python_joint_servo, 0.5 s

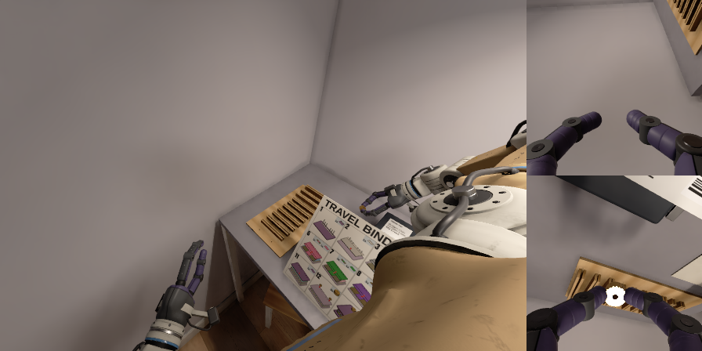R joints 49 105 -113 80 7 35 -23, 210 -659 121, 55 19 -81, -39 92 -5, 14, tips 0 -15 145, 0 16 146. L joints 31 14 -95 101 42 -17 26, 369 -109 229, 66 -75 0, 0 0 -100, 24, tips 0 20 146, 0 -20 146. Torso joints 699. Base. Head -40 39. Camera 78 -59 670, 59 -50 -63, -65 -76 0
right.servo_j([0.849, 1.824, -1.965, 1.399, 0.129, 0.607, -0.408])
right.gripper.move(0.014)
right.move_thumb(0.000, -0.015, 0.145)
right.move_index(0.000, 0.016, 0.146)
left.servo_j([0.548, 0.241, -1.661, 1.755, 0.729, -0.296, 0.449])
left.gripper.move(0.024)
left.move_thumb(0.000, 0.020, 0.146)
left.move_index(0.000, -0.020, 0.146)
torso.move(0.699)
base.move(0.000, 0.000, 0.000)
head.move(-0.701, 0.681)

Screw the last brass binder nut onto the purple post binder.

right.servo_j([0.666, 1.832, -2.065, 1.219, 0.365, 0.737, -0.956])
right.gripper.move(0.000)
right.move_thumb(0.000, -0.003, 0.140)
right.move_index(0.000, -0.001, 0.138)
head.move(-0.699, 0.681)
